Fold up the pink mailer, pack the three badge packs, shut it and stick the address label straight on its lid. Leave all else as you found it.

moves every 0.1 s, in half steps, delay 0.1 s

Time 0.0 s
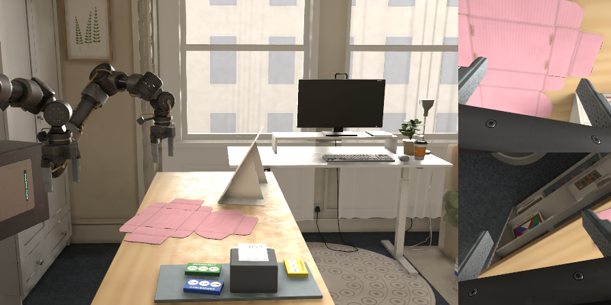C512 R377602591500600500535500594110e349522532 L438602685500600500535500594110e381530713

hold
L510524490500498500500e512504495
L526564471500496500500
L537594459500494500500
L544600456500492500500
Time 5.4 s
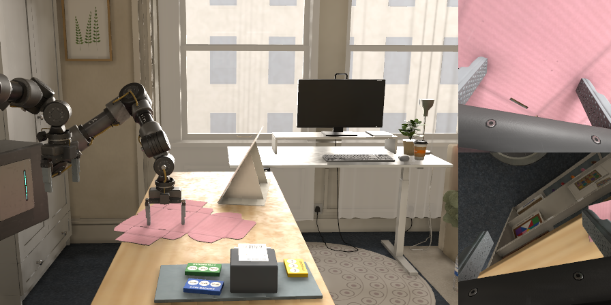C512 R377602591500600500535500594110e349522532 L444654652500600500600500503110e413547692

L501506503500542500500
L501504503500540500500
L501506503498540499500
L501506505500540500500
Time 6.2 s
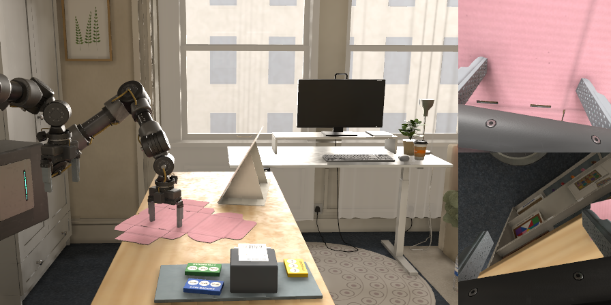C512 R377602590500600500535500594110e349522532 L444654653500600500585500448110e412545691

L501506505500540500500
L501506503500542500500
L502506504500540500500
L502506504499540502500
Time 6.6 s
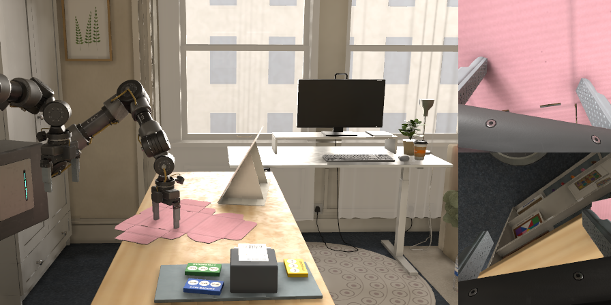C512 R377602590500600500535500594110e349522532 L444654653500600500567500425110e412544691

L503506506500540500500
L501506503500530500500
hold
L502506501
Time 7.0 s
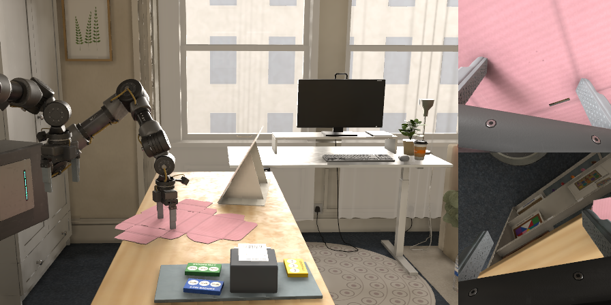C512 R377602591500600500535500594110e349522532 L444654654500600500548500412110e411544690

hold
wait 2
R502494501e500494500 L502500501e502496501
R502486501e500484500 L502490501e502488501
R500476500e500474500 L500478500e502476501
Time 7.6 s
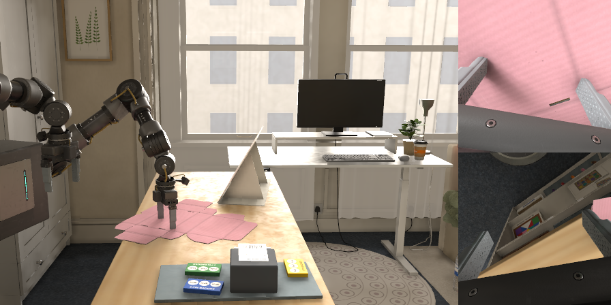C512 R377601591500600500535500594110e349522532 L444654654500600500547500412110e411543690

R498466499e503466499 L498466499e500466500
R498456499e500458500 L498456499e500458500
R500450500e497454501 L501448498e497452501
R500446500e495452501 L501446498e495450501
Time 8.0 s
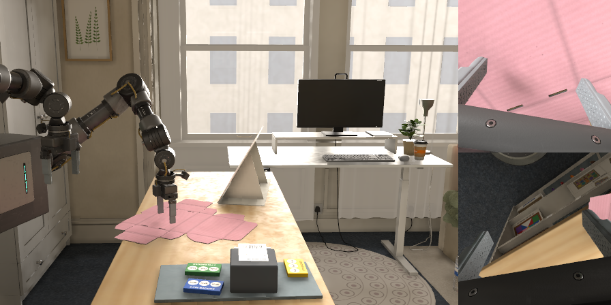C512 R377594591500600500535500594110e349515532 L444648654500600500547500412110e411537690

R500450500e496454500 L500450500e496452500
R500456500e497456501 L500454500e498454499
R498458499e500458500 L500456500e500458500
R500460500e503458499 L500460500e502460501
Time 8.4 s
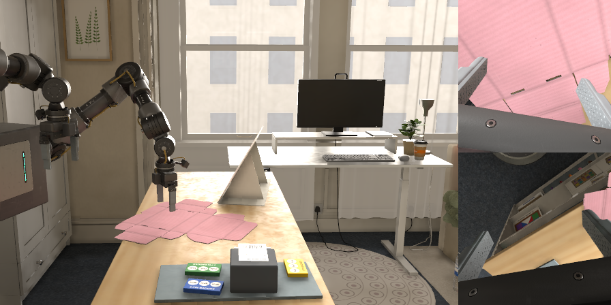C512 R377584591500600500535500594110e348506532 L444637654500600500547500412110e411527690

R500458500e503458499 L500460500e502458501
R500456500e500456500 L500456500e500456500
R498456499e500456500 L500456500e500456500
R498456499e500456500 L498456499e500456500
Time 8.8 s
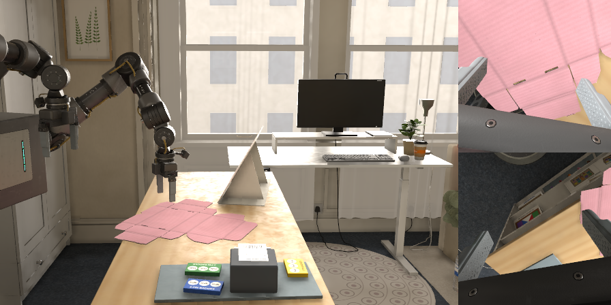C512 R377575591500600500535500594110e348497532 L444628654500600500547500412110e411518690

R500458500e502458501 L498458499e500458500
R500460500e502458501 L500458500e500458500
R500458500e500458500 L500458500e500458500
R500458500e500458500 L500460500e500458500
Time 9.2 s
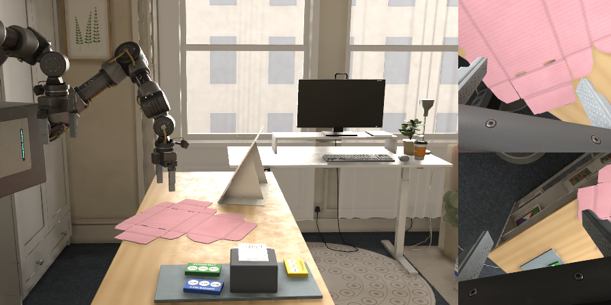C512 R377566591500600500535500594110e348488532 L444619654500600500547500412110e411509690

R500456500e500456500 L500456500e500456500
R498458499e500456500 L500456500e500456500
R498456499e500456500 L500456500e500456500
R500458500e500458500 L500458500e500458500
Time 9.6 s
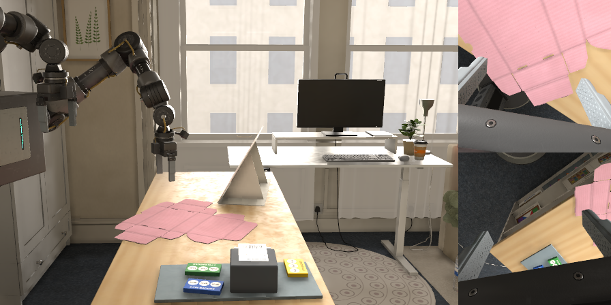C512 R377557591500600500535500594110e348479532 L444610654500600500547500412110e411500690

R500458500e502458501 L500458500e500458500
R500458500e502458501 L500458500e500458500
R500458500e500458500 L500458500e500458500
R500460500e500458500 L498460499e500458500
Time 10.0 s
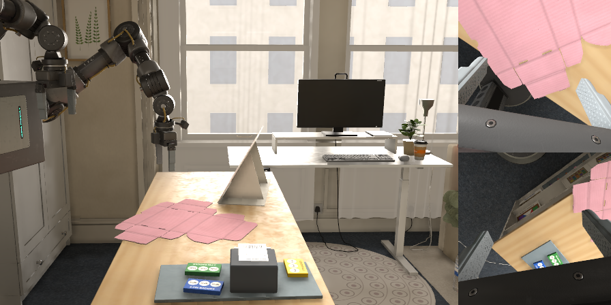C512 R377548591500600500535500594110e348470532 L444601654500600500547500412110e411491690

R500456500e500456500 L498456499e500456500
R498458499e503456499 L500458500e502458501
R498466499e505460499 L500464500e504462500
R500476500e507470500 L500476500e505470499
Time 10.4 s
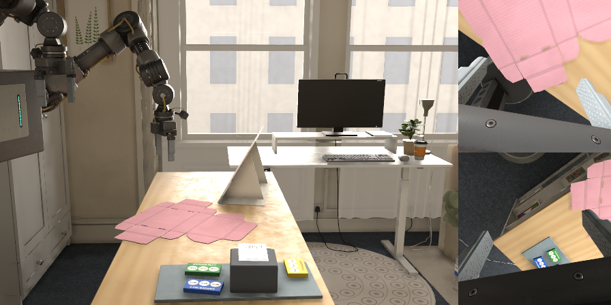C512 R377540591500600500535500594110e348461532 L444593654500600500547500412110e411482690

R502484501e504482500 L500486500e503482499
R500494500
hold
hold
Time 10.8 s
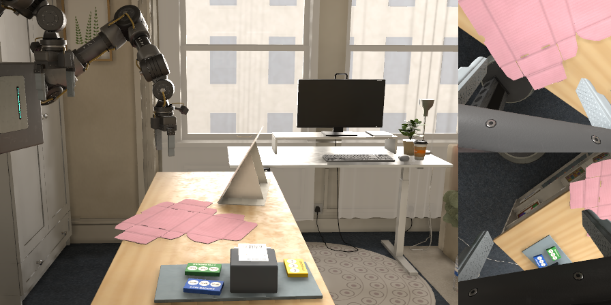C512 R377536591500600500535500594110e349457532 L444589654500600500547500412110e412478690

hold
hold
hold
B506500503
B519500510
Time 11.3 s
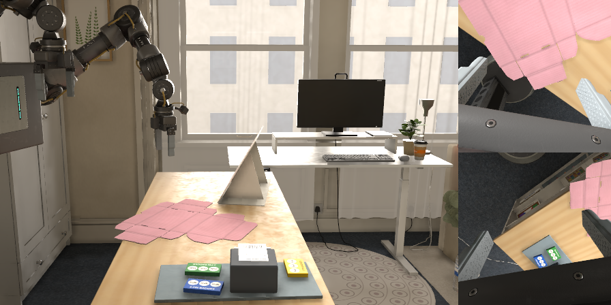C512 R377536591500600500535500594110e349457532 L444589654500600500547500412110e412478690

B535501519
B547501525
B552501526
B552501526
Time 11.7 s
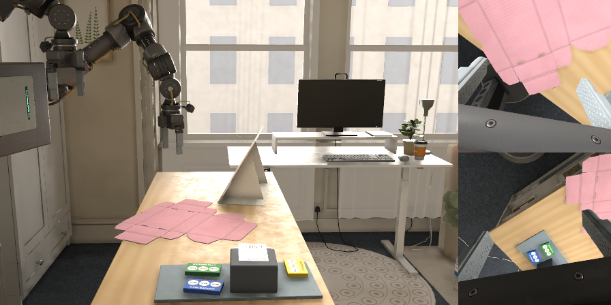C512 R389536590501600500530500595110e365457530 L453589657500600500552500414110e420478691

B544501524
B531501517
B514500508
B504500506
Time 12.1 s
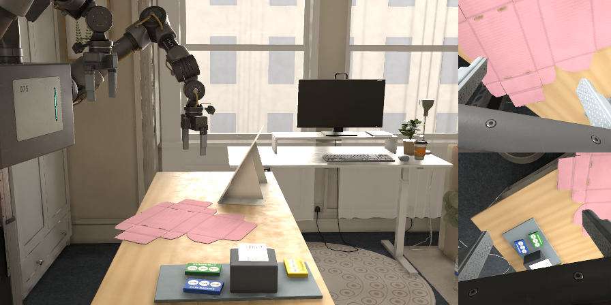C512 R411537590499600500524500597110e388457529 L470590661499600500557501418110e432478693

B500500513
B502500524
B503500535
R509502505 L507504504 B504500546
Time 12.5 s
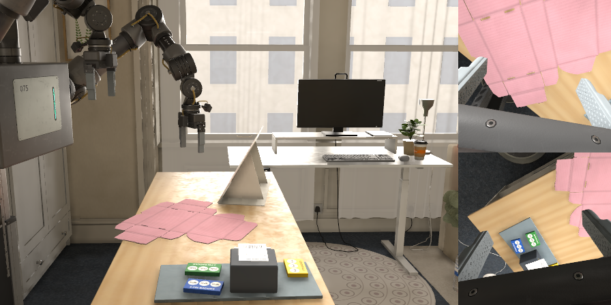C512 R409536593500600500520500598110e392457531 L466589666500600500560500420110e429478697

L501502505 B504500555
B505501563
B506501568
R496498500 B506501574
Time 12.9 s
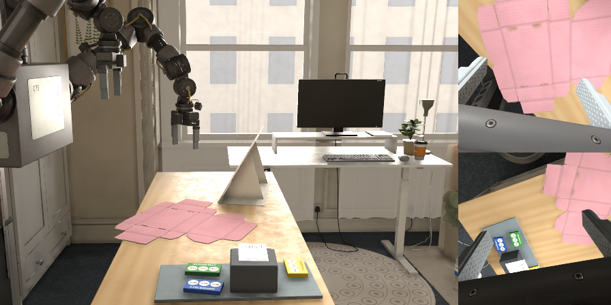C512 R413536606500600500504500600110e404457541 L457589687500600500572500431110e414478711

L500500500 B506501578
B507501580
B507501580
L499500502 B506501579
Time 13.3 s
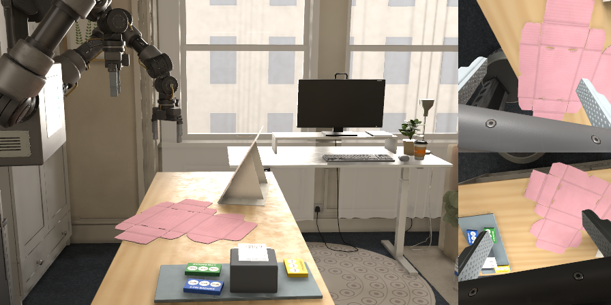C512 R412536624500600500481500598110e418457559 L436589713500600500586500449110e389478727

B506501579
B506501575
B506501568
B505501561
